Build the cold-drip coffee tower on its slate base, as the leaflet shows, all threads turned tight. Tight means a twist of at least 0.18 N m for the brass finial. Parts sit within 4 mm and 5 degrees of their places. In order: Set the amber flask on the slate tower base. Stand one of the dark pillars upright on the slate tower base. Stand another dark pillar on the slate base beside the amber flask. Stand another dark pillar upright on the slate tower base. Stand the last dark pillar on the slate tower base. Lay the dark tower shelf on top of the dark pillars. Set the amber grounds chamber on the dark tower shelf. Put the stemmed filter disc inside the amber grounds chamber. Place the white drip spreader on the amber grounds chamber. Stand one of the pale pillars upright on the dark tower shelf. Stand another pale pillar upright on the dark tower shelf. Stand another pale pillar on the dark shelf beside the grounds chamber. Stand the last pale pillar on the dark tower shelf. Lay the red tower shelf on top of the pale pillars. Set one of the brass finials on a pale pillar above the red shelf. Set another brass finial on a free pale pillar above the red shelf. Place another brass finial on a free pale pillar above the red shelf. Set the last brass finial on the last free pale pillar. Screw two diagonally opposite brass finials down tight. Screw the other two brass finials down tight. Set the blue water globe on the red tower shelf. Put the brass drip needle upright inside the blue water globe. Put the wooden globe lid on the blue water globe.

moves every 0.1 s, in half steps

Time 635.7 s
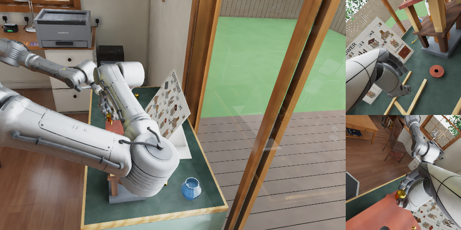C535 R453639447501600500434500575019t515531634i526567635m506566635r489547560e493597345 L442677496500600500403500523036t514475634i526424635m507423635r489456571e332619520

Rt500516495
R500498496t500516495 L500498496
R501498494t500516495 L501498494
Rt500516495
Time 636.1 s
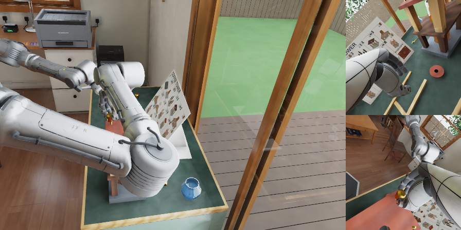C535 R453639446501600500434500575019t515531634i526567635m506566635r489547560e493597345 L443677495500600500403500523036t514475634i526424635m507423635r489456571e333619520

Rt500516495
Rt500516495
R498500499t500516496
R500502500t500516496
R502506501501500503500t500516495
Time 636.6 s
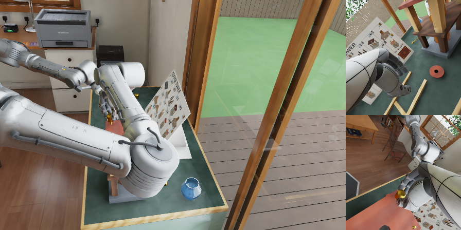C535 R454640446501600500434500575019t515531634i526567635m506566635r489547560e493597345 L443677495500600500403500523036t514475634i526424635m507423635r489456571e333619520

R500508500t500516495
R498510499t500516495
R499510497t500516495
R499510497t500516495
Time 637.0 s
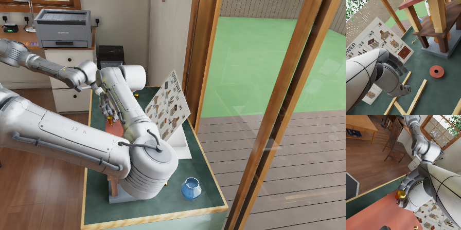C535 R454642447499600500434499575019t515531634i526567635m506566635r489547560e493599345 L443677495500600500403500523036t514475634i526424635m507423635r489456571e333619520

R498510496t500516496m500494498
Rt500516496
R499498497t500516496
Rt500516496
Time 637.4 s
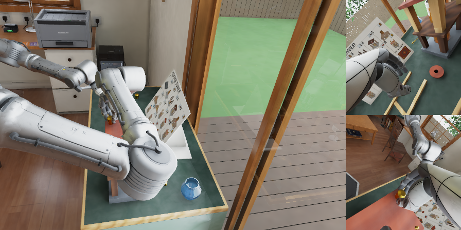C535 R454643447499600501434499575019t515531634i526567635m506566635r489547560e492599345 L443677495500600500403500523036t514475634i526424635m507423635r489456571e333619520

Rt500516495
Rt500516495
Rt500516495
Rt500516495
Rt500513496i499493498m500495498
Rt500505499i500497499m500498499
Rt500499500i500501500m500501500
hold
Ri500501500m500501500
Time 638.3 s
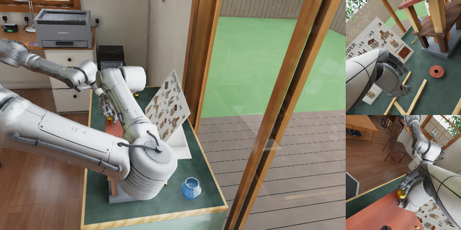C535 R454643447499600500434499575022t515530634i526569635m506568635r489547560e492599345 L443677495500600500403500523036t514475634i526424635m507423635r489456571e333619520

Rt500499500i500501500m500501500
Rt500498500i500503500m500503500
Rt499493500i500507500m500509500r500499503
Rt499494500r500498506
Rt500497500r500497507
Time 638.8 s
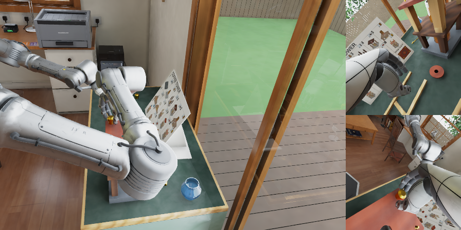C535 R454643447499600500434499575036t514524634i526576635m506576635r489545565e492599345 L443677495500600500403500523036t514475634i526424635m507423635r489456571e333619520

Rr500498507
Rt500501500
Rr500500503
hold
R498496496
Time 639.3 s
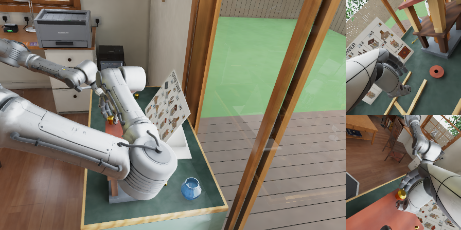C535 R454643447499600500434499575036t514525634i526576635m506577635r489544571e492599345 L443677495500600500403500523036t514475634i526424635m507423635r489456571e333619520

R498480496
R499462497
R498438499
R498420499
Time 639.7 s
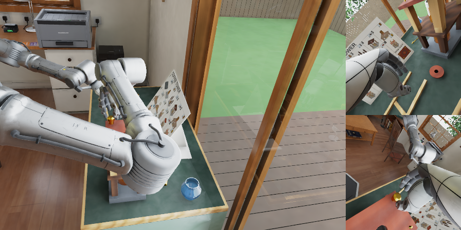C535 R454633447499600501434499575036t514525634i526576635m506577635r489544571e494595345 L443677495500600500403500523036t514475634i526424635m507423635r489456571e333619520

R498416499
R498426496
R498442496
R499458497
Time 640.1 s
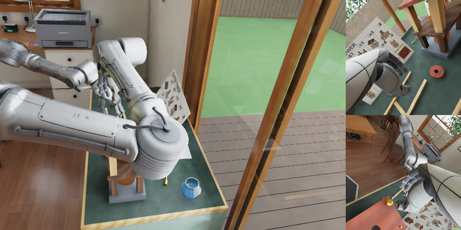C535 R454620447500600501434499575036t514525634i526576635m506577635r489544571e497586347 L443677495500600500403500523036t514475634i526424635m507423635r489456571e333619520

R499476497
hold
hold
hold
B500502498
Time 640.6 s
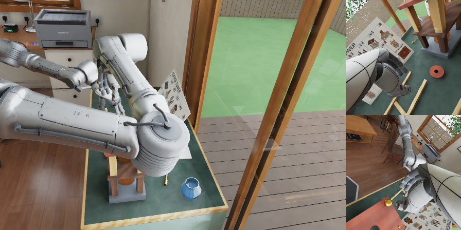C535 R454618447499600500434499575036t514525634i526576635m506577635r489544571e498584347 L443677495500600500403500523036t514475634i526424635m507423635r489456571e333619520

B498511490
B496524478
B495537466
B494548457
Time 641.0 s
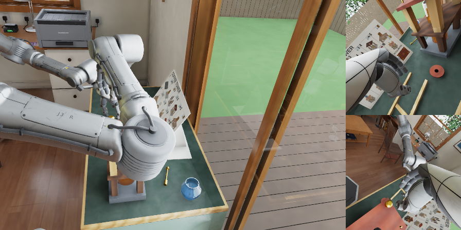C535 R452618447499600501439499579036t514525634i526576635m506577635r489544571e490584346 L444676497500600500404500530036t514475634i526424635m507423635r489456571e335619528

B493556450
B493560446
B493561445
B493559447
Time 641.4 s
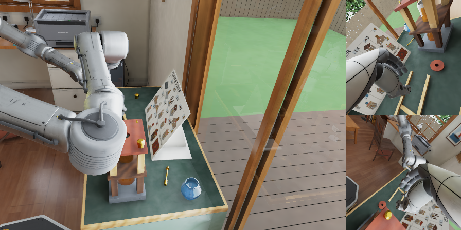C535 R445618453500600501452499588036t514525634i526576635m506577635r489544571e468584346 L445677503500600500410500544036t514475634i526424635m507423635r489456571e343619549

B494554452
B495545459
B496534469
B497520481
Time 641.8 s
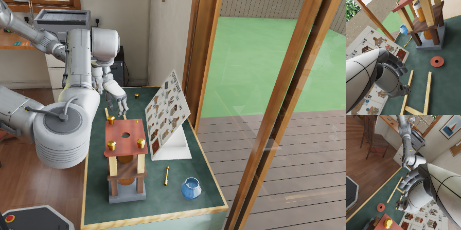C535 R441618457500600500462500593036t514525634i526576635m506577635r489544571e451584348 L447677507500600500416500554036t514475634i526424635m507423635r489456571e351620564

hold
hold
hold
hold
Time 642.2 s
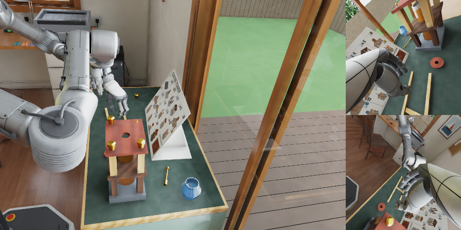C535 R442618455499600501463499593036t514525634i526576635m506577635r489544571e449584347 L448676505500600500416500554036t514475634i526424635m507423635r489456571e352620566

hold
hold
hold
hold
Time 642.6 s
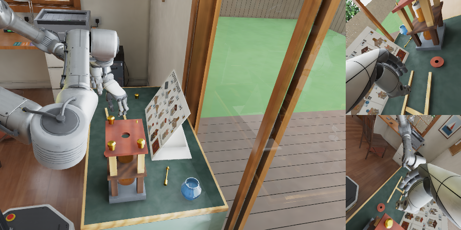C535 R441618457500600501463499593036t514525634i526576635m506577635r489544571e449584348 L447677506500600500416500554036t514475634i526424635m507423635r489456571e352619566

hold
R517496479500508500500i500501500 L502502519500498500500t500502500i500497500m500498500
R539494461500516500500 L506506548500494500500
R564490440500532500500 L510510578500490500500t500502500m500498500
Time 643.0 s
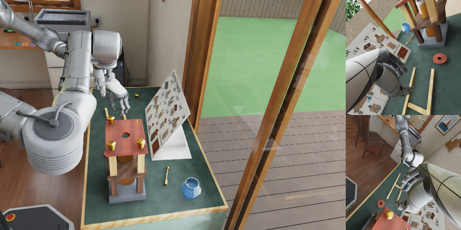C535 R447617451499600501470499595036t514525634i526577635m506577635r489544571e448584344 L448678512500600500414500552039t514477634i526421635m507422635r489456571e351618567

R582488423500546500500 L512514597500486500500
R595486410500558500500 L514516616500482500500t500501500
R602488403498568500500 L516518626500480498500
R607486402498572500500 L519516631502476498500
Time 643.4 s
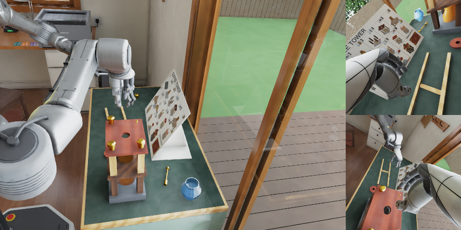C535 R467615433499600500514500599036t514525634i526577635m506577635r489544571e441580327 L452682537500600499408500540041t514478634i526421635m507421635r489456571e347612572

R604486406498568498500 L519518631502474500500
R592488415498556498500 L519518631502474500500
R579488427498544498500 L519518633502474498500
R557492445498530500500 L517520632502474498500
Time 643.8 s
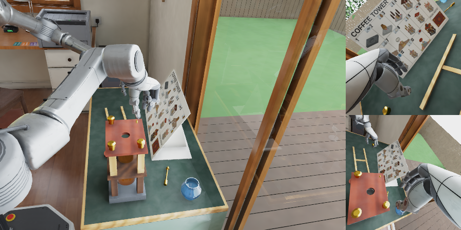C535 R486612416500600500550500587036t514525634i526577635m506577635r489544571e435577317 L456686565500600500403500522041t514478634i526421635m507421635r489456571e348608574

R537494463500518500500 L517518630500474498500
R518496481500508498500 L518518628500478498500
L518520625502480500500
L514524607502484500500
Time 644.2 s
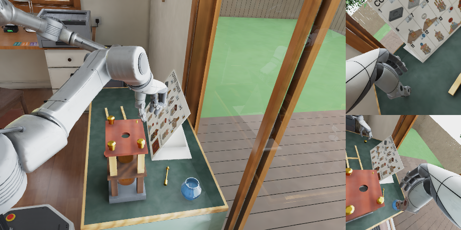C535 R490612413500600500554500584036t514525634i526577635m506577635r489544571e433576315 L460691592500600499400500507041t514478634i526421635m507421635r489456571e355606574

L511528582502488500500
L506532546504492501500
L503532517
L500522500
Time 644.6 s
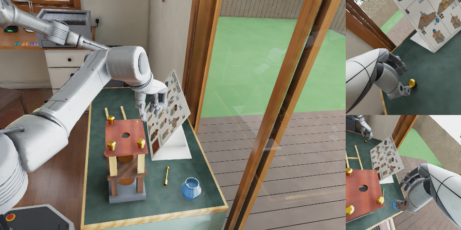C535 R490612413500600500554500584036t514525634i526577635m506577635r489544571e433576315 L461697601500600500400500502041t514478634i526421635m507421635r489456571e364609569

L499506496
hold
hold
L498516498t500498500i500502500m500501500
